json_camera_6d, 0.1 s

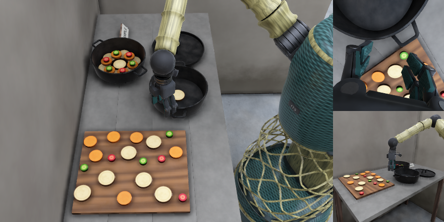R -11 -23 1385, 1 63 78, 59 63 -51, 72. Base. Camera 1993, 0 -63 -78
{"arm": {"position": [-0.011, -0.023, 1.385], "rotation": [0.806, -0.467, 0.364, 0.593, 0.625, -0.508], "gripper": 0.072}, "base": [0.000, 0.000, 0.000]}

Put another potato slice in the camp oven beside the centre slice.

{"arm": {"position": [-0.029, 0.014, 1.361], "rotation": [0.867, -0.386, 0.314, 0.498, 0.671, -0.549], "gripper": 0.072}, "base": [0.000, 0.000, 0.000]}
